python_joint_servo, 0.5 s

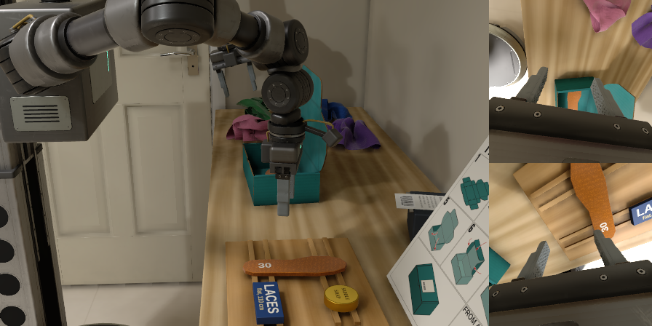R joints 114 40 -126 102 -67 14 -18, 527 -336 121, 0 0 -100, -22 -97 0, 71. L joints 125 40 -115 133 -72 4 84, 459 265 201, 24 2 -97, 97 -11 24, 70. Torso joints 691. Base. Camera 423 -1281 538, 3 94 -34, 100 -3 -1
right.servo_j([1.998, 0.695, -2.203, 1.782, -1.164, 0.247, -0.312])
right.gripper.move(0.071)
left.servo_j([2.174, 0.691, -2.010, 2.313, -1.253, 0.068, 1.462])
left.gripper.move(0.070)
torso.move(0.691)
base.move(0.000, 0.000, 0.000)

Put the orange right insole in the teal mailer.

right.servo_j([1.928, 0.825, -2.219, 1.704, -1.163, 0.190, -0.764])
left.servo_j([2.171, 0.694, -2.012, 2.312, -1.252, 0.064, 1.458])
torso.move(0.692)
